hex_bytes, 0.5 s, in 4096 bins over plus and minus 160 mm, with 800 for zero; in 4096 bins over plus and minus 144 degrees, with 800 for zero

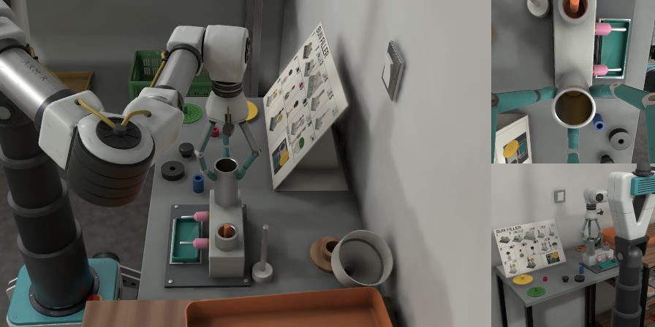R -16 777 900, 0 100 0, -89 0 45, 45, tips 0 -29 199, 26 15 199, -25 14 199. Camera 897, 2 64 77, 100 -3 0

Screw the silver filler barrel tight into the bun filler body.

7FB803804801804B2FD30800800800800800800800800800
